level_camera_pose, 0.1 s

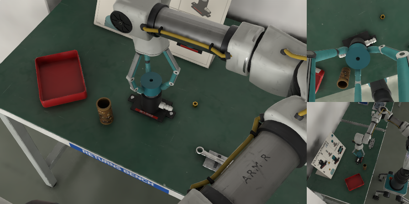R -6 731 557, 0 100 0, 20 0 -98, 50, tips 0 -32 199, 27 16 200, -27 16 199. Base. Camera 845, 0 83 56, 100 0 0
R498683389500600500520500402050t500500500i500500500m500500500 B500500500

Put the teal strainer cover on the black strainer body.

R498685389500600500520500402035t500512497i482490495m518491495
